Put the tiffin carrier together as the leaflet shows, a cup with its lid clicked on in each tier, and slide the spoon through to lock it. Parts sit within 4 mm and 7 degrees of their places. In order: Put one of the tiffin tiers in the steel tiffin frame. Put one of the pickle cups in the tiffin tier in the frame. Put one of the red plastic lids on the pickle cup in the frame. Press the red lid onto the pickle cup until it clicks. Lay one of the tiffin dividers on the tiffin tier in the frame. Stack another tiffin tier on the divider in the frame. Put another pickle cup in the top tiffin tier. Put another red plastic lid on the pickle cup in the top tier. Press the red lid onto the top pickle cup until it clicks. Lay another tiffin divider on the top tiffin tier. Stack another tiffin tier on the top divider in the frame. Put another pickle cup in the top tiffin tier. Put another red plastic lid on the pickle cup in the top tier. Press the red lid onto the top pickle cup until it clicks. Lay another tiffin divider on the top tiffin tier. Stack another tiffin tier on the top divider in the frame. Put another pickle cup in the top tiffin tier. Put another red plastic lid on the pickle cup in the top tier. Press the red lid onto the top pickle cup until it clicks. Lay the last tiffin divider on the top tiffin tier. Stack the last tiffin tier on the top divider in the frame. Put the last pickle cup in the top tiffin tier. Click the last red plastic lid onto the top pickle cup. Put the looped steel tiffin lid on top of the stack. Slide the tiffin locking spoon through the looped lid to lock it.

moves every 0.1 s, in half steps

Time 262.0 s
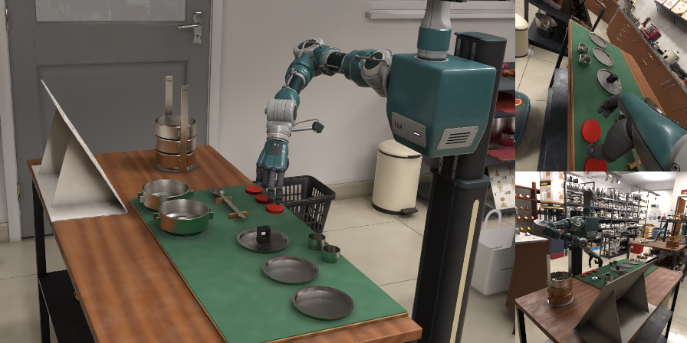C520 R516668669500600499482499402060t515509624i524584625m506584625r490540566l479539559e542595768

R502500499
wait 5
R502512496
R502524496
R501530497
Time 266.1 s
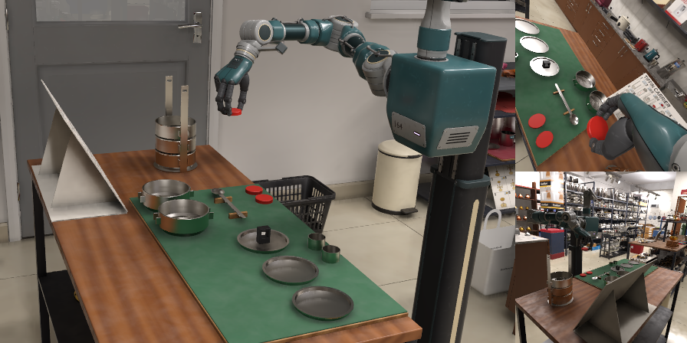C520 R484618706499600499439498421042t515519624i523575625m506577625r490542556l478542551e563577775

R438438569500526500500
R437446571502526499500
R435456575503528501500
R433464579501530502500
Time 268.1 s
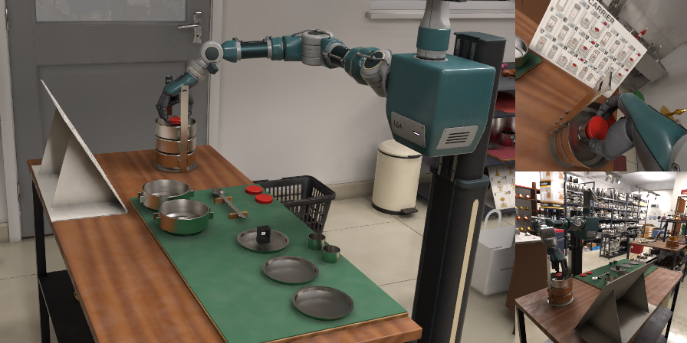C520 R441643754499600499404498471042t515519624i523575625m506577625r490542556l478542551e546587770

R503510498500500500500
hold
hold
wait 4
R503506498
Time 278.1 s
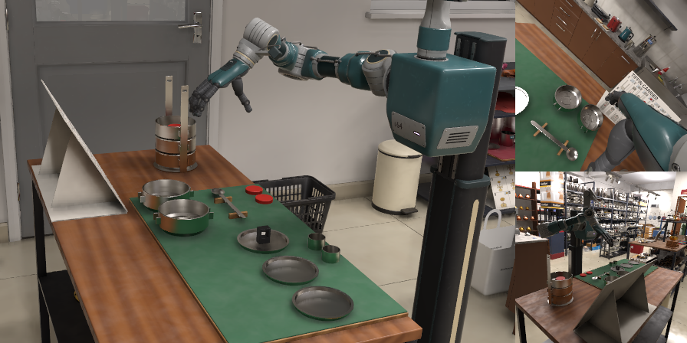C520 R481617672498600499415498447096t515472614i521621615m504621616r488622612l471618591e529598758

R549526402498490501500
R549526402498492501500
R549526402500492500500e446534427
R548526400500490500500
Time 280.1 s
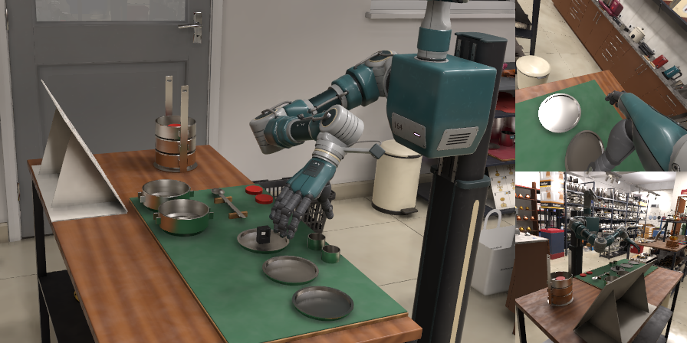C520 R531646568498600498438498422096t515472614i521621615m504621616r488622612l471618591e513623661

R545536411498492501500e527480431
R537544425498492501500e517468446
R527556447e509470464
R516562468497498499500e509492481
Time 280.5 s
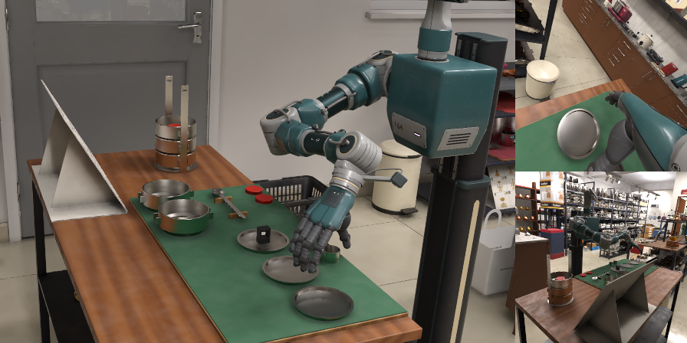C520 R539656552498600498442497419096t515472614i521621615m504621616r488622612l471618591e518618648

R508564486e510516494
R502558496
R502544499
R501526502500498500500
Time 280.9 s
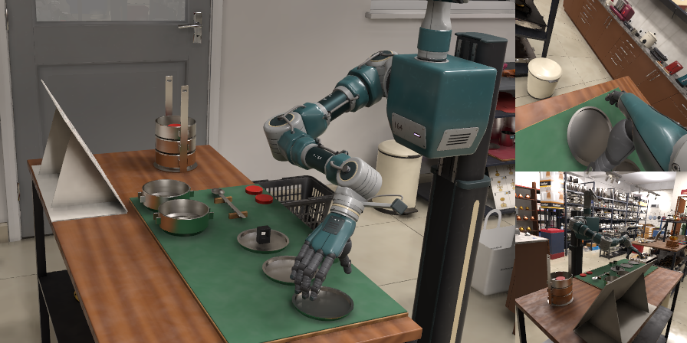C520 R540668550498600498442497419096t515472614i521621615m504621616r488622612l471618591e520622648

R501510502
R501504502
hold
hold
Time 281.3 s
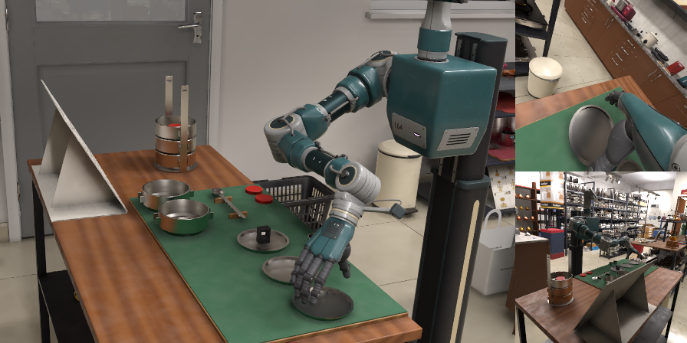C520 R540670550498600498443497418096t515472614i521621615m504621616r488622612l471618591e520622648

hold
hold
hold
R502498503
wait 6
R496512498
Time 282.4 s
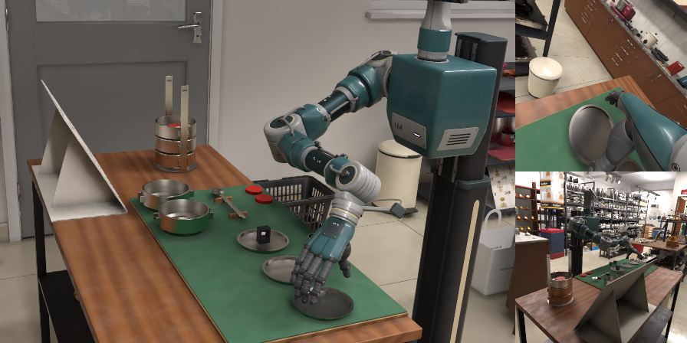C520 R540670550498600498443497418096t515472614i521621615m504621616r488622612l471618591e520622648

R495526496502500499500
R498530497
R499528498
R500526500
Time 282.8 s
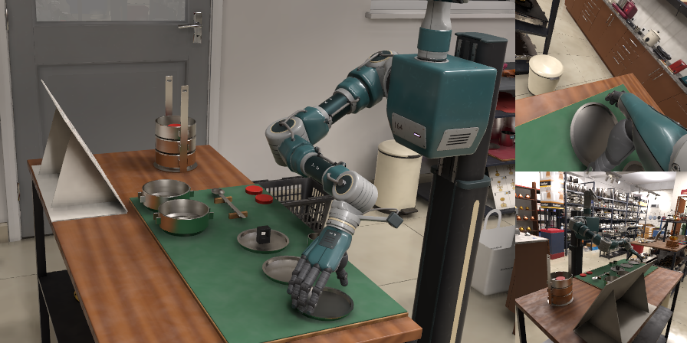C520 R539675550499600499443498418096t515472614i521621615m504621616r488622612l471618591e522625648

R500522500
R503512501
R503504501
hold
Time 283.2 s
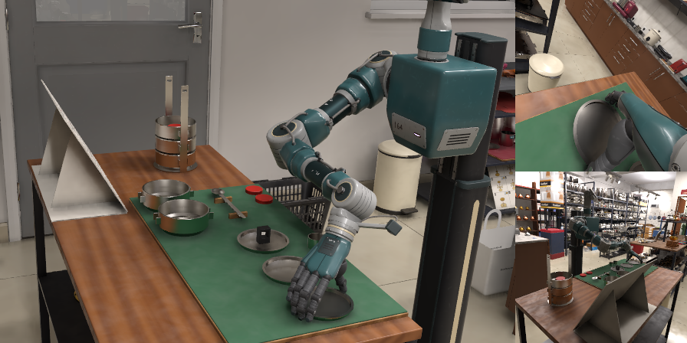C520 R539678549499600499443498418096t515472614i521621615m504621616r488622612l471618591e522626649

Rt500501500i500499500m500499500r500498501l500499501
Rt500505502i500497502m500498501
Rt500508504i500495503m500497501r500497502l501498503
Rt500515506i500492503m500496501
Rt501521508i500489504m500494502
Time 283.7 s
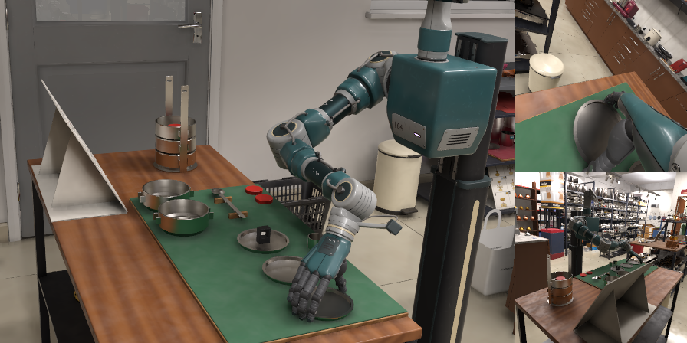C520 R539678550499600499443498418096t515477616i521615618m504618617r488619614l472616594e522626649

Ri500492503
Rt501515505i500495502r500496503l499497502
Rt501511504m500499501r500495503l499497503
Rt500507503i499497502m500500501r500495503l499497502
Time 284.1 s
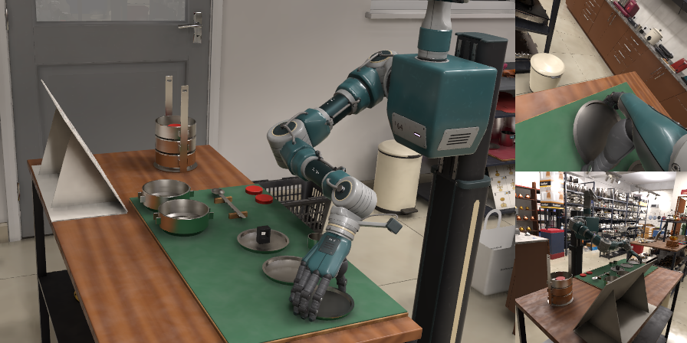C520 R539678550500600499443499418096t515480618i521613619m504615618r488615617l472610598e522626648

Rt500508503
hold
Rt500508503i500497501m500500501r499498501l500499501
Rt500511504i500496502m500499501
Rt500510504m500498501
Rt500517505i500492503m500496501r500499501l500499501
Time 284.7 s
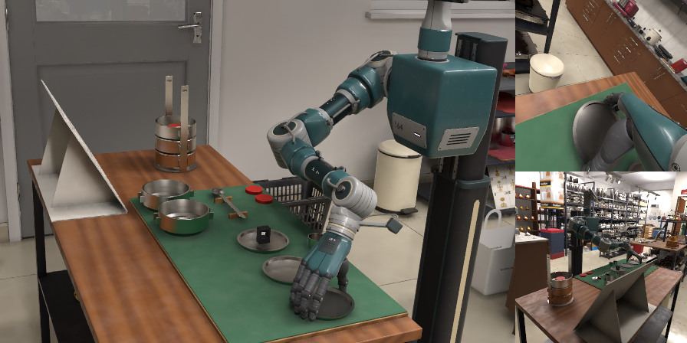C520 R539678550499600499443499418096t515479618i521613620m504615620r487611619l472609599e522626648

Rt500519505i500491503
Rt500523506i500490503m500495501
Ri499489503
Rt500524505i499488504m500494502r500497501l500498501
hold
Rr501495501
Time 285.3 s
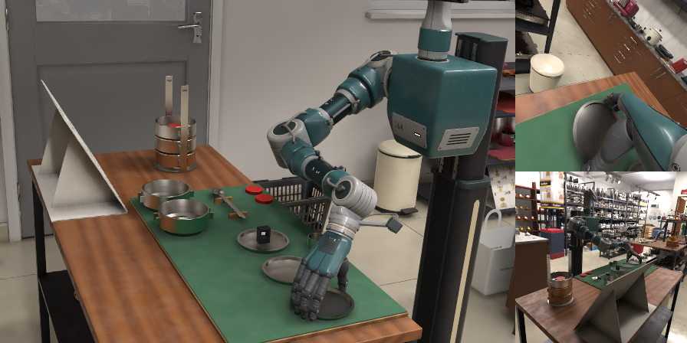C520 R539677550500600499443499418096t515481619i521612620m504614620r487611620l472606601e522626648

Ri499487504m500493502
hold
R497502499
R497492499
R498486501498502501500e493488500
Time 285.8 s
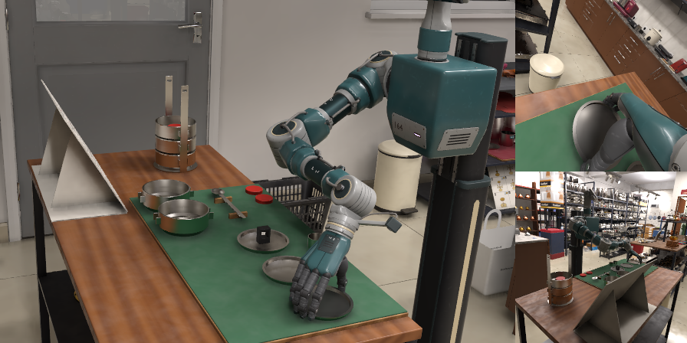C520 R538677549500600499443499418096t516483620i521613620m504614620r487611619l471606601e522626648

R501480506498504501500t497521505m501493502
R500484516498508501500
R496490525498514501500
R494496534500518500500
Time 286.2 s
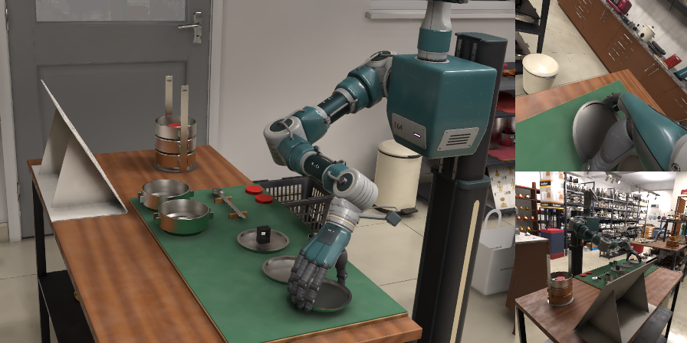C520 R538674553499600498436498423096t515482620i521613620m504614621r487611619l471606601e520625650

R493498536500518500500
R494498538500518500500
R494498538501520502500
R496500533503518501500
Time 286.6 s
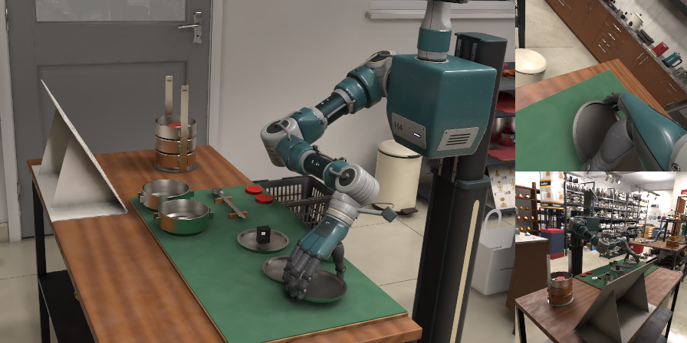C520 R536674561498600498426498432096t515482620i521613620m504614621r487611619l471606601e519627654

R495502526502514499500
R497504518500510500500t499520504r501494502
R501510509e498498504
R504512502t499510503i499493503m500497501r501497501e500498500
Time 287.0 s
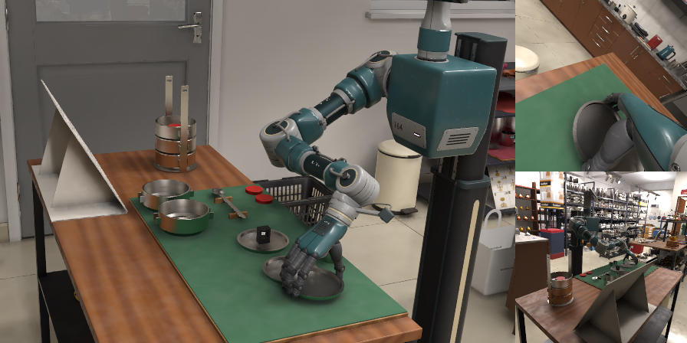C520 R535675564498600498423498437096t515482620i521613620m504615621r487611619l471606601e518628656

Rt500499500i500499500m500499500r500499500
Rt500498499i500501499m500501499r500501499l500501499
R500498500t500498499i500502499m500501499r500502499l500502499
Rt500498498i500502498m500502498r500502499l500503498
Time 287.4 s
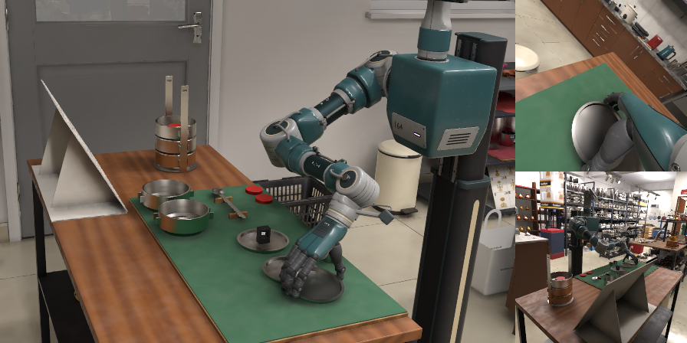C520 R535676564498600499423498437096t515479619i521615619m504616620r487613618l471608600e518628656

Rt498498499i500503498m500503498r500503498l500503498
Rt498495497i500503498m500504497r500506496l500507494
Rt497496498m500502499l500507494
Ri500502499r501504497
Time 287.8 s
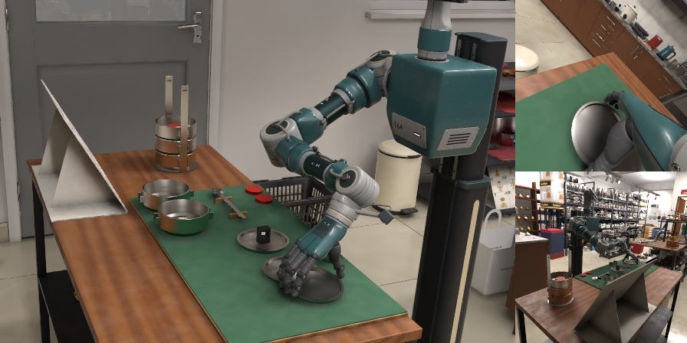C520 R535676564498600499423498437096t512475616i522618616m504620617r487619614l471615594e518628656

Rt502499499
hold
hold
R503502501504500502500
R502502499507500505500
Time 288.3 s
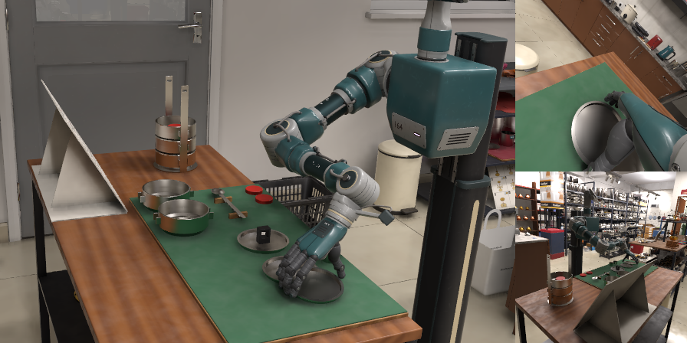C520 R535676564497600500423498437096t515474615i522619616m504620617r488620613l471616593e519628656

R503502498510500506500
R503504498511500507500
R502504499510500508500
R502502499509500507500
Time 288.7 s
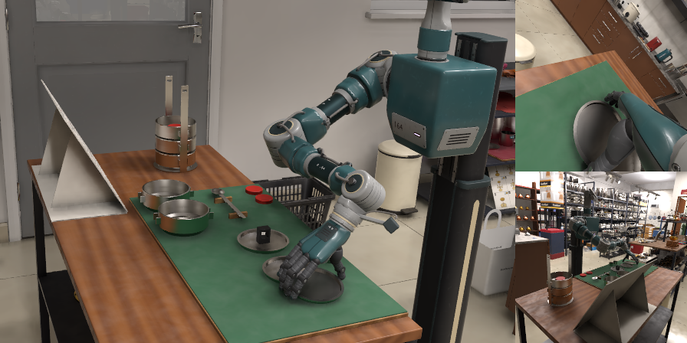C520 R535677564492599507423499437096t515474615i522619616m504620617r488620613l471616593e520626652

hold
R503500501
hold
Rt500502501i499499501m500499500r500499501l501499501
Rt500507503i499496502m500498501
Rt500503502i500497502m500497502r500497502l500498502
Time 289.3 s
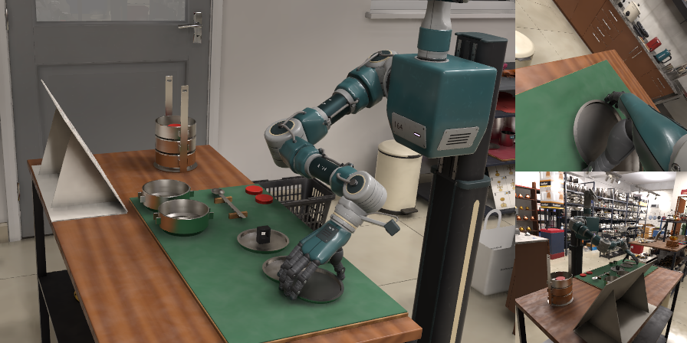C520 R535677564492599509423499437096t515476616i521618617m504619618r488619614l472615594e521626651

Rt500504502i500497501m500499501
Rt500511504i500494503m500497501
Rt501518506i500490504m500495501r500495504l500495504
Rt501517505i500490504m500495501
Rt500516505i499489504m500494502r500495503
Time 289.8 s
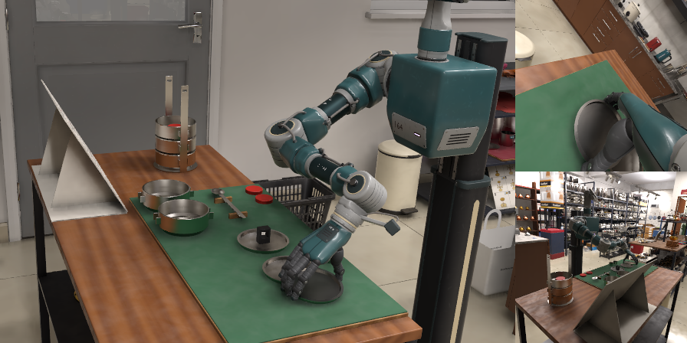C520 R535677564492599509423499437096t515483619i522615618m504616619r488614618l472610598e521626651

Rt500516504i499488504m500493502r500496501l500498501
Rr500495501
Rr500497501
hold
Rt499517504r501499500
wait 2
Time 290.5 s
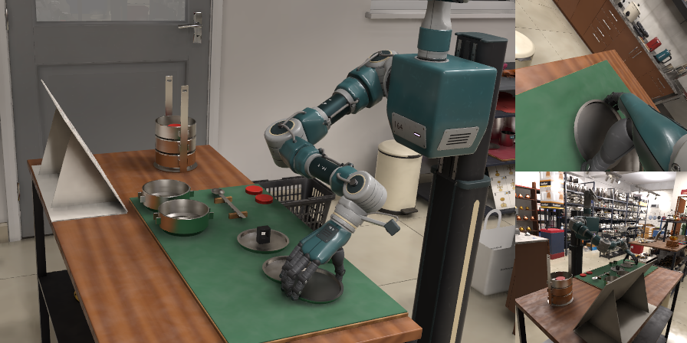C520 R535677564492599509423499437096t516483620i521614619m504615620r488613618l472608599e521626651

R500478500
R501452502
R498422508t498516504i499488504e481464499
R492406521e472452507
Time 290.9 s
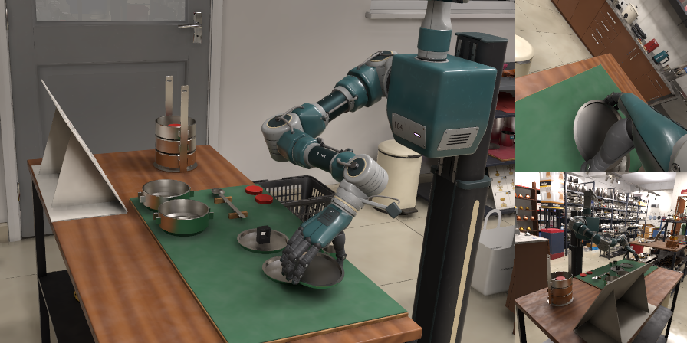C520 R535665565492599509423499437096t515483620i521614619m504615620r488613618l472608599e519622650

R478410545498502501500e454434529
R467428570498504501500e448440554
R458446587499506498500
R456458595499506498500
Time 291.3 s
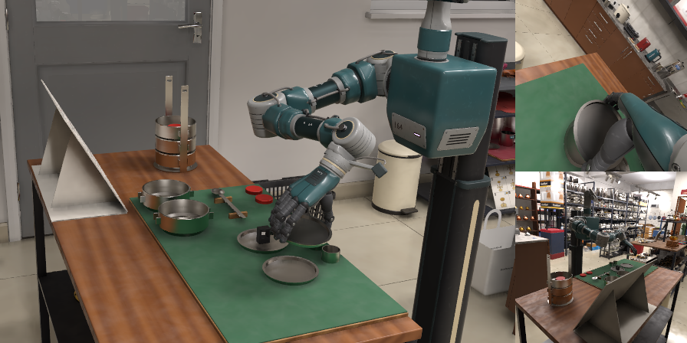C520 R527651580492599508421498439096t514483620i521614619m504615620r488613618l472608599e509612661

R454464599499506498500
R454464599500506500500e467480603
R454464596500506500500
R454464596500506500500
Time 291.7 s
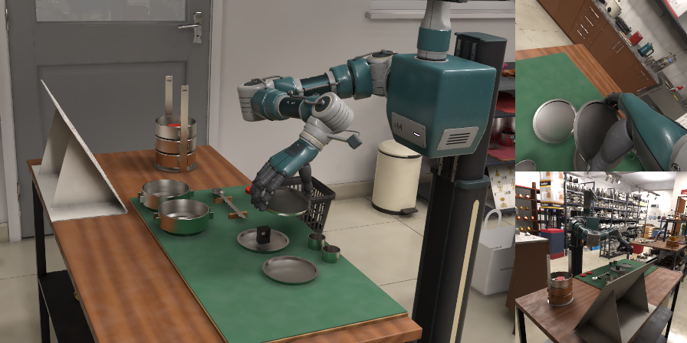C520 R517643601492600506418497442096t514483620i521614619m504615620r488613618l472608599e502608682

R454464596499506498500
R454464596499506498500t500515504m501494502e498476612
R456464595500506500500e506472613
R456464595500506500500e516474614
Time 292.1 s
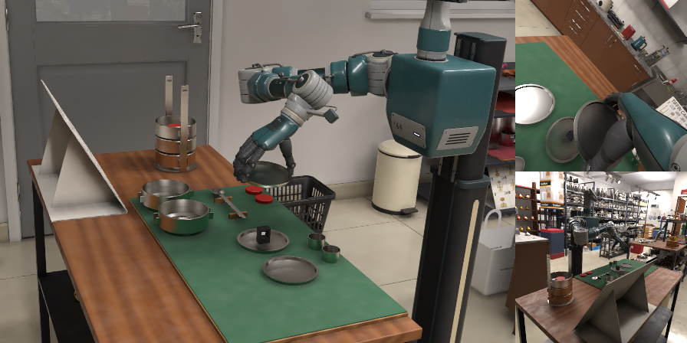C520 R507636622493600505416497446096t515483620i521614619m504615620r488613618l472608599e501604706

R456464595500506500500e525478618
R456464595500506500500e534478617
R456464595500506500500e543474616
R455464593499506498500e551482607
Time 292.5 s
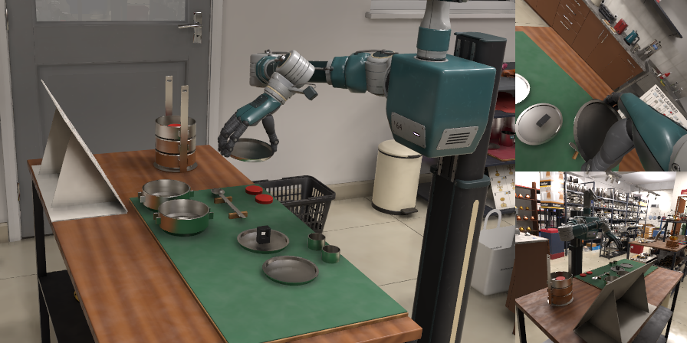C520 R497628642494600505414497449096t515483620i521614619m504615620r488613618l472608599e508599730

R453462595499506498500
R454464596500506500500
R456464595498506501500
R456464595498506501500
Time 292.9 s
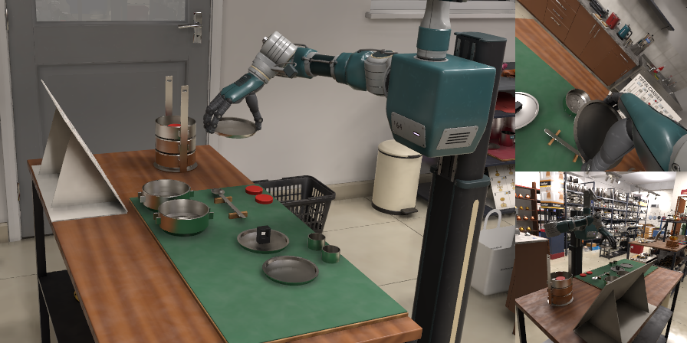C520 R487621662495600503412497453096t515483620i521614619m504615620r488613618l472608599e521594750

R456462595500506500500t500515504i498489504r500497501
R456462595500506500500
R456464595497506499500
R454464596497506499500
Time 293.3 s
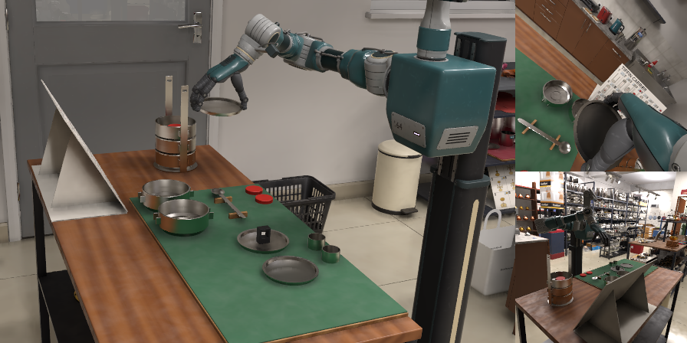C520 R477613683495600502410497457096t515483620i521614619m504615620r487613618l472608599e535590763

R454462596500506500500
R456462595500506500500
R456466595498508501500
R456468595498508501500
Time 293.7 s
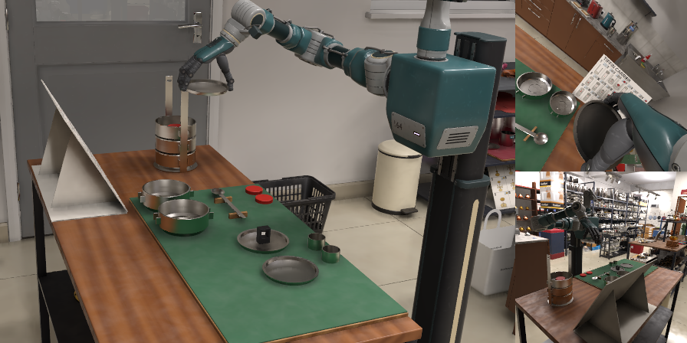C520 R466606704495600501408496461096t515483620i521614619m504615620r487613618l472608599e544587768

R455474598500506500500
R454482599499506498500t499514504m501495501r501497501
R454490599499506498500
R454496599498506501500
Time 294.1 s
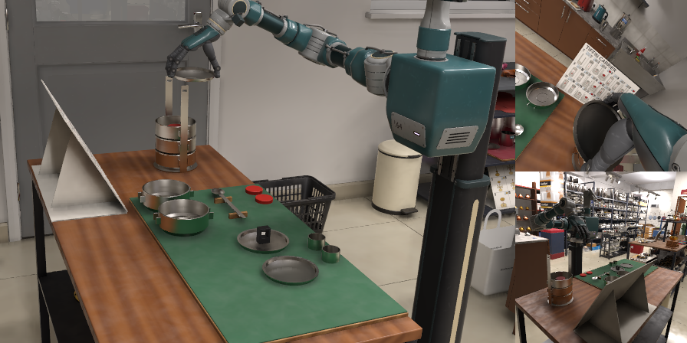C520 R456602725497600499406497465096t515482619i521614619m504615620r488612618l472608599e547586770

R455498601498506501500
R456498600500506500500
R457498592500506500500
R461502583500506500500
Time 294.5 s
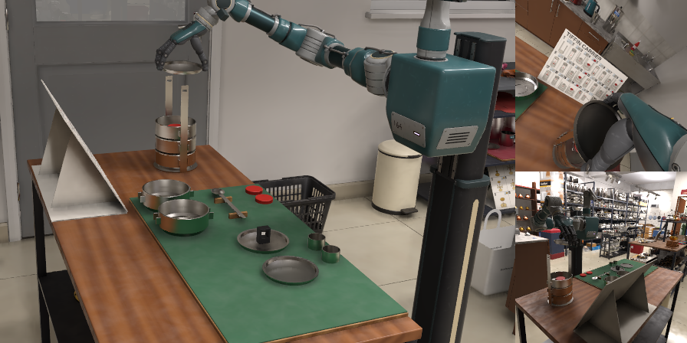C520 R445603746497600498405496469096t515482619i521614619m504615620r488612618l472608599e545587769

R474516562
R484526537501502502500
R496524516501502502500
R502514503
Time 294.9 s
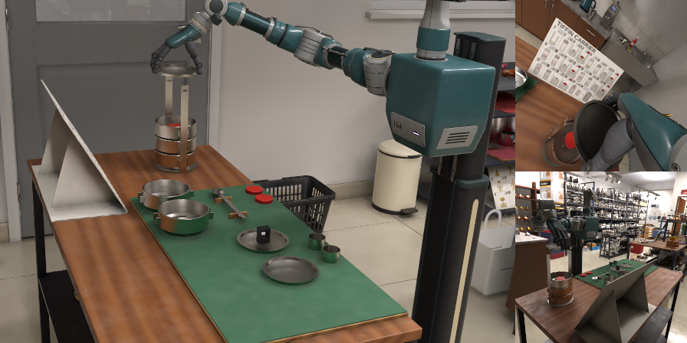C520 R442608753497600498404496471096t515482619i521614619m504615620r488612618l472608599e543588768

R503506498
hold
hold
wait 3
R505496497
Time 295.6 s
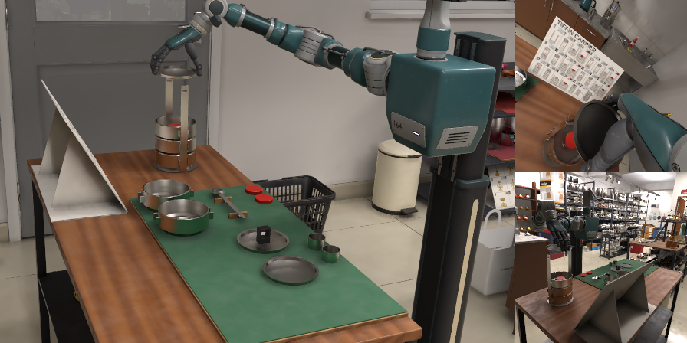C520 R442608753496600498404496471096t515482619i521614619m504615620r488612618l472608599e544587768

hold
hold
R503498498t498514504i499489504m500495501r501496502
hold
hold
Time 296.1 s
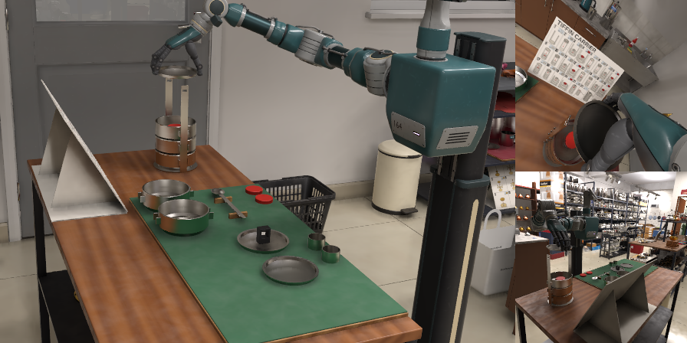C520 R442608753496600498404496471096t514481619i521613620m504614620r488612619l472608599e544587769

hold
Ri499491503r501495502
hold
hold
R503504498497500499500
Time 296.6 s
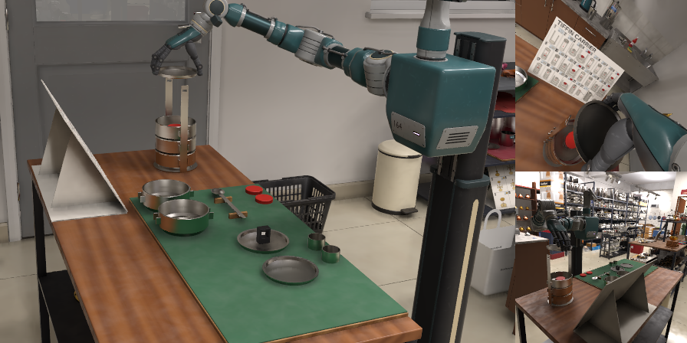C520 R442608753496600498404496471096t514481619i521613620m504614620r488611619l472608599e544587769

R503512498495500499500
R504520500495500499500t500515504
R504526500496500498500
R503534498497500499500
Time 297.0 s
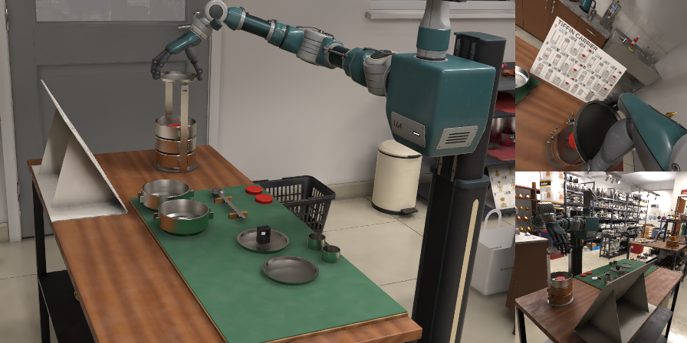C520 R442612753498600495404496471096t515481619i521613620m504614620r488611619l472608599e545587769

R502544496
R503556498
R503568498
R503574498
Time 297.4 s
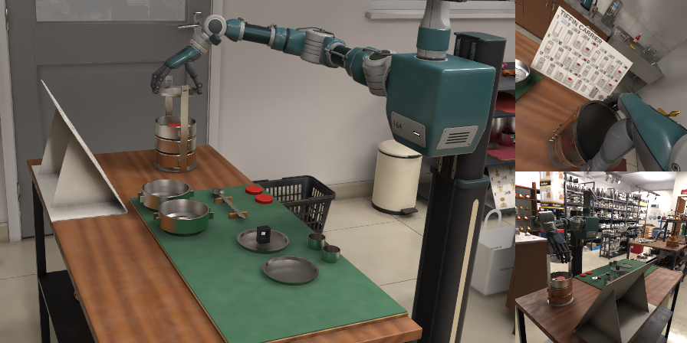C520 R442624752498600494404496471096t515482619i521613620m504614620r488611619l472608599e547587770

R502574496
R502562499
R502548499
R503530498
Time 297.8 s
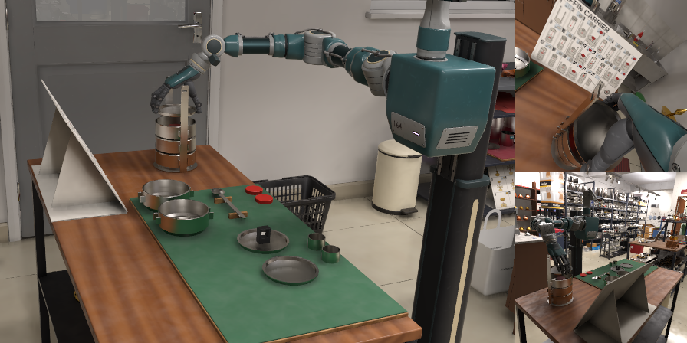C520 R442638752498600494404496471096t515482619i521613620m504614620r488611619l472608599e548587771

R503514498500498500500
hold
hold
R503498498
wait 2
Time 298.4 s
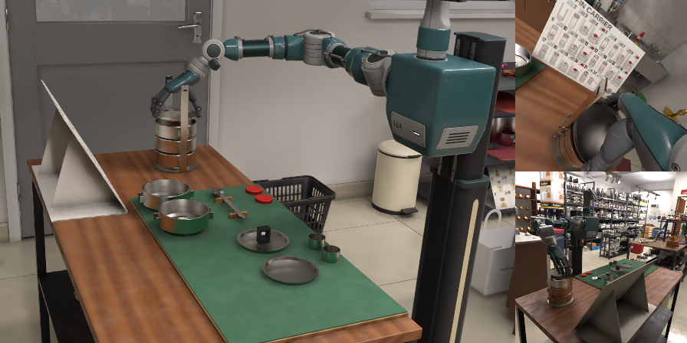C520 R442640752498600494405496470096t515482619i521613620m504614620r488611619l472608599e547587770

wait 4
R502504499
R500512500
R499514498
R501512497
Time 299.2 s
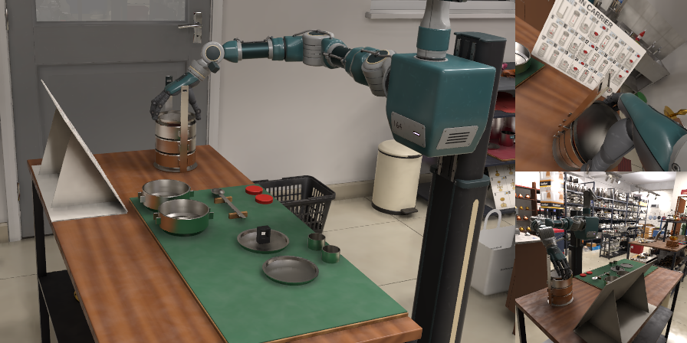C520 R441643752498600494404496471096t515482619i521613620m504614620r488611619l472608599e547588770

R503510498
R503508498
R503506498
R502506499
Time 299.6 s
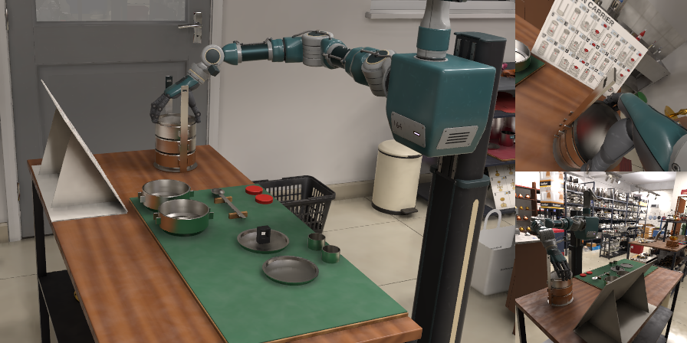C520 R441645752498600494404496471096t515481619i521613620m504614620r488611619l472608599e547588770

R502504499
hold
hold
Rt499507502i500495502m500497501r500498501
Rt499500500i500500501m500500501r500500501
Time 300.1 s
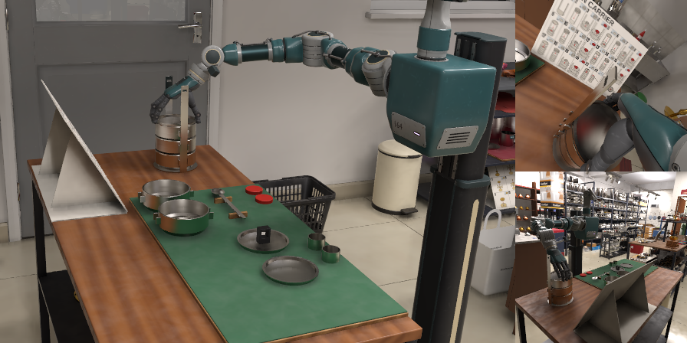C520 R441645752498600494405496471096t516481619i521614619m504615620r488612619l472608599e546588770

Rt500499499i500501499m500501499r500501499l500501499
Rt500498499i500501499m500501499r500501499l500502499
Rt499498499i500502498m500502498r500502498l500503498
Rt503497499i500503498m500503498r500503498l500503498
